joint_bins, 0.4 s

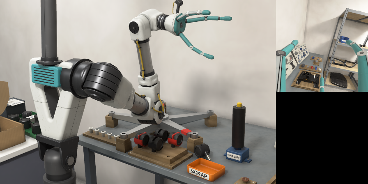R joints 58 -6 -10 137 76 96 -82, 404 -430 541, -2 -100 -8, -95 5 -30, 175, tips 0 -96 200, 83 48 200, -83 48 200. Torso joints 278. Base. Camera -867 -1061 727, 76 59 -28, 60 -80 -4

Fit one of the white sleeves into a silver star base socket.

147 139 78 117 99 137 136 255 128 128 128 128 128 128 128 128 128 127 128 128 128
